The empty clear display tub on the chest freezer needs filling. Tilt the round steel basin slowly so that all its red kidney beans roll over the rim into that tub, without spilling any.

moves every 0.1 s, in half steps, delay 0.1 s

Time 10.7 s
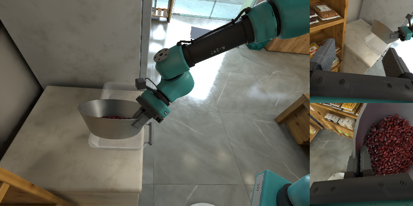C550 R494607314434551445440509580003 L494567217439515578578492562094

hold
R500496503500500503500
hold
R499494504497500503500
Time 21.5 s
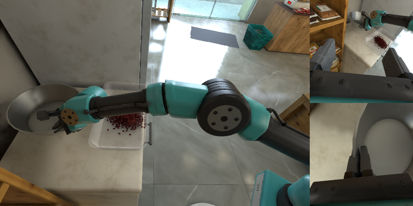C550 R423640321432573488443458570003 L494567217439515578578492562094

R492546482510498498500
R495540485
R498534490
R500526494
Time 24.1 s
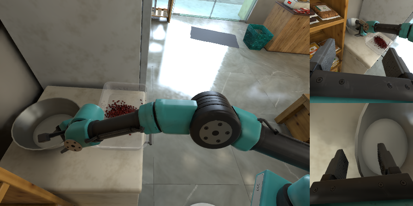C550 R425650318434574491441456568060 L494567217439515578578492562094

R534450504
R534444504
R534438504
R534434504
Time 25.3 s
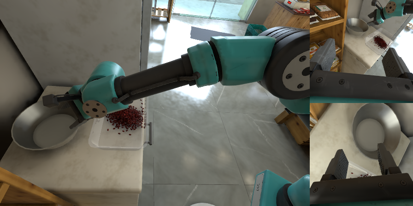C550 R443608320434575491441456568060 L494567217439515578578492562094

R500494500
R500500500
hold
hold
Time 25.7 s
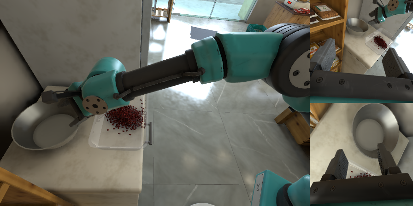C550 R443606320434575491441456568060 L494567217439515578578492562094

hold
hold
hold
hold
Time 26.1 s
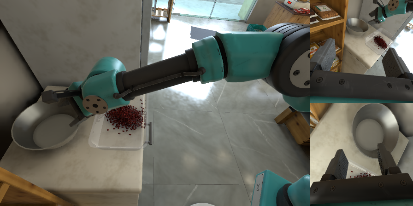C550 R443606321434575491441456568060 L494567217439515578578492562094

hold
hold
hold
hold
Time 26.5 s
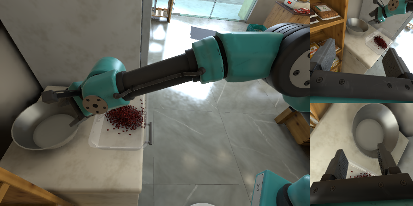C550 R443606321434575491441456568060 L494567217439515578578492562094

done
